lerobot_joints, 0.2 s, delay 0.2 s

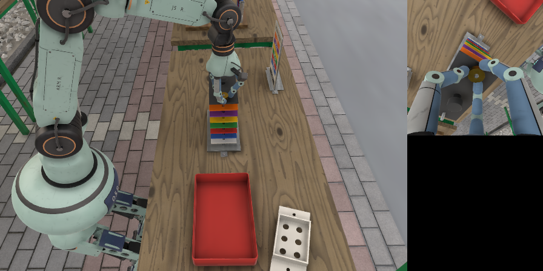R joints -19 7 95 -4 68 -163, 427 141 242, 1 0 -100, -100 -5 -1, 27, tips 0 -20 147, 26 2 147, -12 13 146. Torso joints 157. Base. Camera 405 -568 823, -5 68 -73, 100 1 -5
{"j1.pos": -19.0, "j2.pos": 6.9, "j3.pos": 94.6, "j4.pos": -4.1, "j5.pos": 67.6, "j6.pos": -162.7, "grip.pos": 19, "thumb_x.pos": 0.0, "thumb_y.pos": -20.1, "thumb_z.pos": 146.8, "index_x.pos": 25.6, "index_y.pos": 1.7, "index_z.pos": 147.4, "middle_x.pos": -12.4, "middle_y.pos": 13.3, "middle_z.pos": 145.7, "t1.pos": 157.1, "forward.pos": 0.0, "left.pos": 0.0, "turn_left.pos": 0.0}

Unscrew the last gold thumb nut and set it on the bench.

{"j1.pos": -18.9, "j2.pos": 6.8, "j3.pos": 94.6, "j4.pos": -4.3, "j5.pos": 67.9, "j6.pos": -113.8, "grip.pos": 29, "thumb_x.pos": 0.0, "thumb_y.pos": -28.5, "thumb_z.pos": 145.7, "index_x.pos": 25.6, "index_y.pos": 11.5, "index_z.pos": 147.3, "middle_x.pos": -24.7, "middle_y.pos": 15.1, "middle_z.pos": 146.6, "t1.pos": 157.1, "forward.pos": 0.1, "left.pos": -0.1, "turn_left.pos": 0.0}
